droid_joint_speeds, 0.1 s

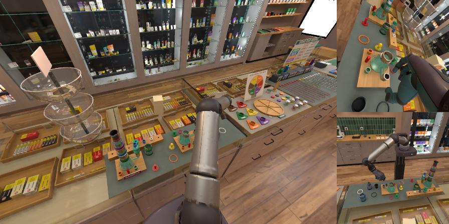R joints 37 69 -28 52 -121 -90 47, 512 -361 160, 0 2 -100, 42 91 2, 27, tips 15 18 117, 15 76 120, 6 44 70, -10 40 62, -21 40 56. Torso joints 933. Base. Camera 20 117 866, 68 -31 -67, -41 -91 0

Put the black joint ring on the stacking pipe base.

[0.05, 0.07, -0.03, -0.01, 0.25, 0.36, 0.43, 0.72, 0.000, 0.000, 0.000, 0.000, 0.000, 0.000, 0.000, 0.000, 0.000, 0.000, 0.000, -0.014, 0.000, 0.000, 0.000, 0.000, 0.000, 0.000, 0.00]
